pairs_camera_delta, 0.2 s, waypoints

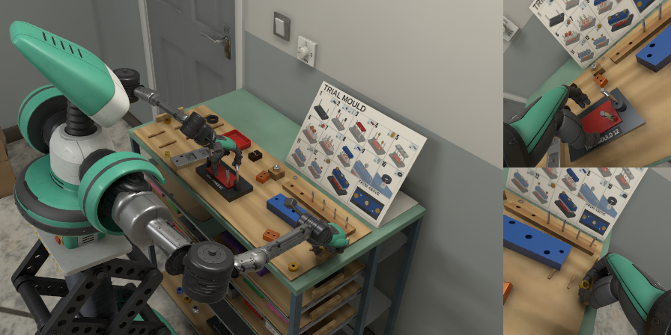R 195 227 1501, -13 67 73, 80 -37 48, 5, tips 16 32 124, 16 61 125, 6 44 72, -10 40 64, -21 39 57. L -82 2 1725, -3 78 62, -80 36 -48, 60, tips 15 -9 124, 24 -84 125, 7 -85 125, -10 -40 66, -21 -40 59. Base. Camera 1121, 0 -79 -61

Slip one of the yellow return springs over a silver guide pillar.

R: position x=+0 y=-12 z=-9 rotation rx=-0.1 ry=+0.2 rz=-0.5 grip=-5 thumb thumb_x=+1 thumb_y=+6 thumb_z=-1 index index_x=+1 index_y=-5 index_z=-1 middle middle_x=+0 middle_y=+0 middle_z=-3 ring ring_x=+0 ring_y=+0 ring_z=-2 little little_x=+1 little_y=+0 little_z=-2 | L: position x=-9 y=-16 z=-4 rotation rx=-0.1 ry=+0.3 rz=-0.3 grip=-16 thumb thumb_x=+0 thumb_y=-10 thumb_z=+0 index index_x=+0 index_y=+10 index_z=+0 middle middle_x=+0 middle_y=+11 middle_z=+0 ring ring_x=+0 ring_y=+0 ring_z=+0 little little_x=-1 little_y=+0 little_z=+0 | base forward=+0 left=+0 turn_left=+0.0
